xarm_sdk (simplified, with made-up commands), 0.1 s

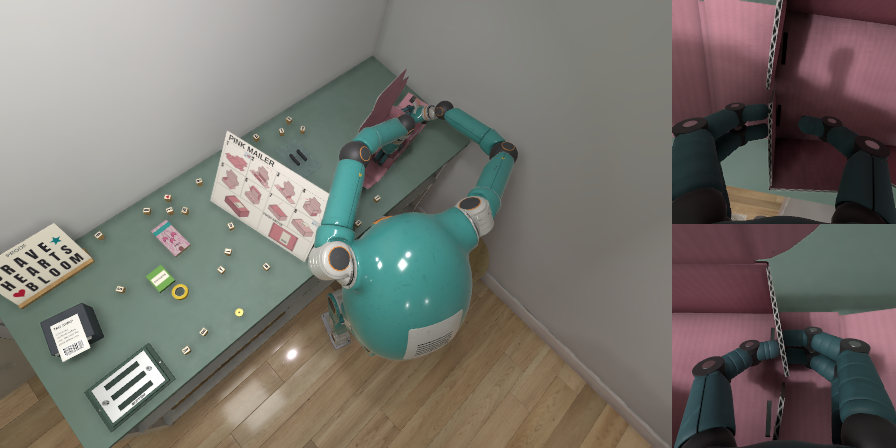R 673 -339 817, 55 40 -73, 58 -81 0, 0, tips 0 -11 128, 12 5 128, -12 6 131. L 494 -178 840, 11 8 -99, 57 -82 0, 28, tips 0 23 130, 12 -22 131, -12 -23 131. Base. Camera -203 461 2133, 34 -25 -91, -35 -93 12
right.set_servo_cartesian([673.1, -339.5, 816.5, -179.9, -43.0, 35.6])
right.set_gripper_position(0)
right.move_thumb(0.0, -10.5, 128.0)
right.move_index(11.5, 4.7, 128.3)
right.move_middle(-11.5, 5.9, 131.3)
left.set_servo_cartesian([494.1, -178.3, 840.5, -180.0, -7.7, 35.0])
left.set_gripper_position(191)
left.move_thumb(0.0, 23.3, 129.6)
left.move_index(11.5, -21.8, 130.8)
left.move_middle(-11.5, -22.5, 130.7)
base.move(0.0, 0.0, 0.0)

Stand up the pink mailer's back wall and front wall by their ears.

right.set_servo_cartesian([675.8, -338.4, 802.5, -179.6, -42.8, 35.0])
right.move_thumb(0.0, 5.3, 117.3)
right.move_index(11.5, -8.0, 121.5)
right.move_middle(-11.5, -9.1, 120.6)
left.set_servo_cartesian([490.7, -178.3, 876.1, -180.0, -7.4, 35.0])
left.set_gripper_position(192)
left.move_thumb(0.0, 23.6, 129.9)
left.move_index(11.5, -21.1, 130.6)
left.move_middle(-11.5, -22.6, 130.7)
